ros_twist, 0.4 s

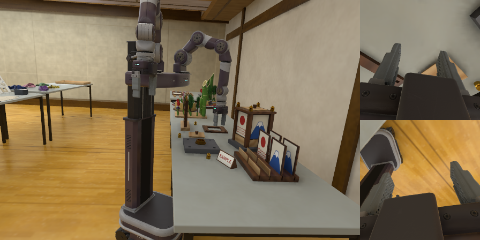R 239 -500 349, 0 0 -100, 0 -100 0, 94. L 350 208 105, 1 -1 -100, -49 -87 1, 60. Base. Camera 750 -1216 443, -43 88 -22, 89 45 5

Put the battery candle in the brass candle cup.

right_twist: {linear: {x: 0.000, y: 0.002, z: 0.001}, angular: {x: 0.00, y: 0.00, z: 0.00}}
right_gripper: {position: 0.094}
left_twist: {linear: {x: 0.034, y: 0.259, z: 0.002}, angular: {x: 0.01, y: 0.00, z: 0.10}}
left_gripper: {position: 0.060}
cmd_vel: {linear: {x: 0.000, y: 0.000}, angular: {z: 0.000}}
